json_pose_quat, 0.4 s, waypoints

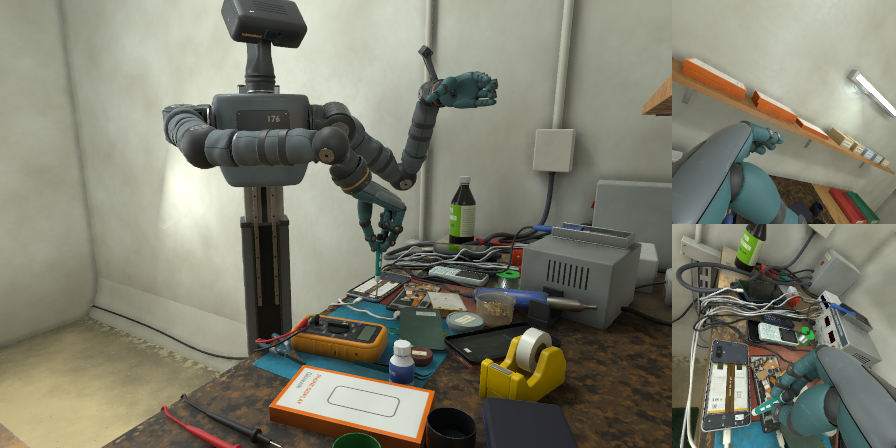R 398 199 122, -7 2 -100, -24 97 4, 1, tips 15 38 124, 24 55 126, 6 53 125, -10 43 56, -22 41 51. L 322 388 411, 79 -56 -24, -61 -76 -23, 96, tips 15 12 123, 21 -106 124, 4 -106 125, -13 -107 122, -28 -104 102. Camera 1174 -46 342, -96 20 -22, 20 98 -1
{"right": {"position": [0.398, 0.199, 0.122], "rotation": [0.031, 0.119, -0.992, -0.015], "gripper": 0.001, "thumb": [0.015, 0.038, 0.124], "index": [0.024, 0.055, 0.126], "middle": [0.006, 0.053, 0.125], "ring": [-0.010, 0.043, 0.056], "little": [-0.022, 0.041, 0.051]}, "left": {"position": [0.322, 0.388, 0.411], "rotation": [0.117, 0.717, -0.328, 0.604], "gripper": 0.096, "thumb": [0.015, 0.012, 0.123], "index": [0.021, -0.106, 0.124], "middle": [0.004, -0.106, 0.125], "ring": [-0.013, -0.107, 0.122], "little": [-0.028, -0.104, 0.102]}}

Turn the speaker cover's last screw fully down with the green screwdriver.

{"right": {"position": [0.399, 0.197, 0.120], "rotation": [0.027, 0.058, -0.998, -0.014], "gripper": 0.000, "thumb": [0.016, 0.046, 0.122], "index": [0.022, 0.050, 0.124], "middle": [0.006, 0.051, 0.124], "ring": [-0.010, 0.043, 0.057], "little": [-0.021, 0.041, 0.051]}}
